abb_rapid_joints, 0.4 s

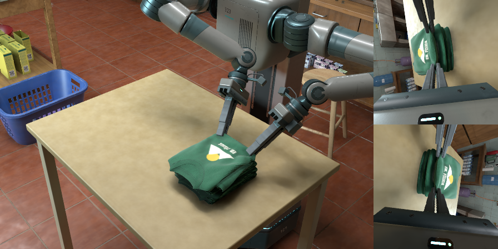R joints 107 -20 -109 112 -130 78 45, 465 278 95, 65 32 -69, 72 3 70, 6. L joints 82 102 -95 143 -123 38 -41, 459 407 94, 68 -26 -68, -71 -3 -70, 6. Torso joints 591. Base. Camera 1310 1101 936, -53 -63 -57, -77 64 1
T_ROB_R: MoveAbsJ [107.0,-19.8,-108.9,111.8,-130.3,78.1,45.5], vmax, fine, tool0;
T_ROB_R: g_MoveTo 5.7;
T_ROB_L: MoveAbsJ [81.6,102.4,-94.6,142.6,-122.7,38.1,-41.1], vmax, fine, tool0;
T_ROB_L: g_MoveTo 6.0;
Set_torso [590.7];
Set_base [0.0,0.0,0.0];

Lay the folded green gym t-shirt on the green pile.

T_ROB_R: MoveAbsJ [107.1,-20.2,-108.5,111.5,-129.0,78.4,45.2], vmax, fine, tool0;
T_ROB_R: g_MoveTo 3.0;
T_ROB_L: MoveAbsJ [81.4,102.4,-93.8,142.6,-120.7,39.0,-42.1], vmax, fine, tool0;
T_ROB_L: g_MoveTo 3.8;
